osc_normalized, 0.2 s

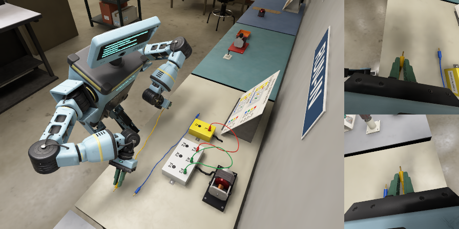R 432 -424 72, 8 -67 -74, -100 -9 -3, 11. L 370 126 71, 12 67 -73, 99 -16 2, 12. Base. Camera 819 -666 929, -32 61 -72, 87 49 2

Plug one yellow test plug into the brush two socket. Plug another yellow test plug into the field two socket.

[0.096, 0.027, 0.254, 0.134, -0.044, -0.060, 1.00, 0.135, 0.006, 0.251, -0.137, -0.042, 0.069, 1.00, 0.000, 0.000, 0.000]
